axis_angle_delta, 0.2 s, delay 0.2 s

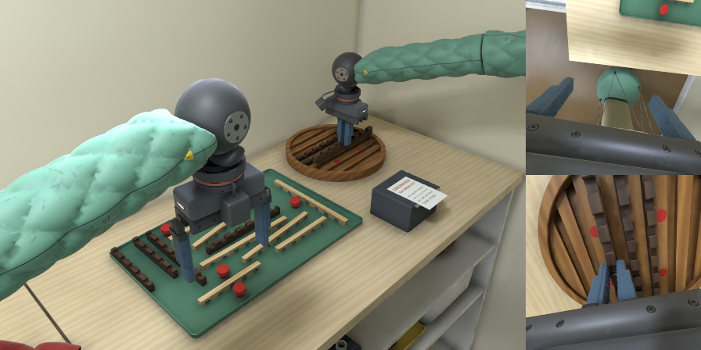R 937 -468 63, 0 0 -100, 99 12 0, 11. L 507 181 298, 0 0 -100, 0 -100 0, 110. Camera 32 442 769, 69 -48 -54, -59 -81 -4

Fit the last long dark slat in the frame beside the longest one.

right position: 0.0 0.1 -0.2; gripper: 0.0
left position: 0.0 0.0 0.0; rotation: -0.61 -0.79 -0.05 0.1
